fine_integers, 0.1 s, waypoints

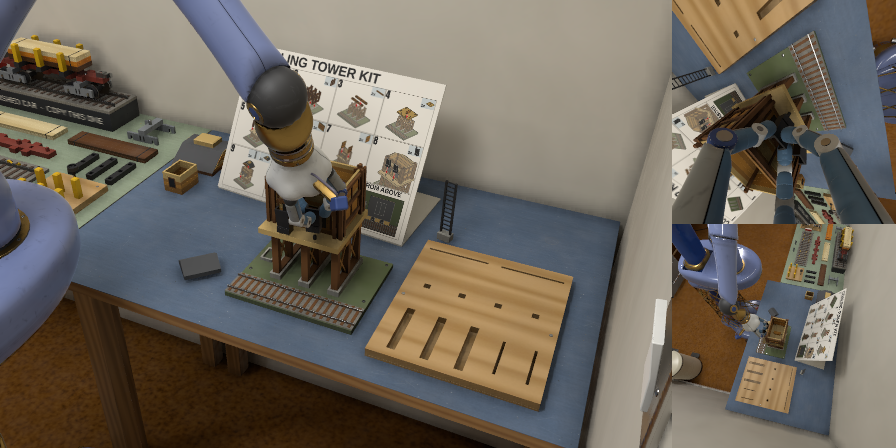R 355 -366 164, 41 2 -91, -50 84 -20, 12, tips 0 -19 146, 4 3 145, -16 10 146. Base. Camera -429 -750 733, 76 33 -56, 41 -91 1
35461,-36625,16394,-7760,26137,-1328,1237,0,-1901,14622,368,257,14490,-1596,1043,14597,0,0,0

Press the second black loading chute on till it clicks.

34736,-36672,16548,-6433,26560,-1738,0,0,-1117,14305,-331,-147,14070,-593,357,14081,23,4,0
